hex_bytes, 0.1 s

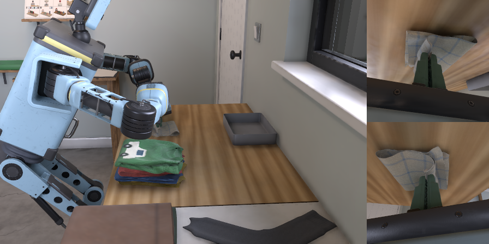R -107 551 1411, 3 85 53, -94 20 -27, 2. L -127 555 1494, 30 85 -42, 94 -20 27, 3. Base. Camera 602, 0 36 93, 100 0 0

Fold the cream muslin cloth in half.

806821822800800800FFF80E7E5817800800800F41800800800
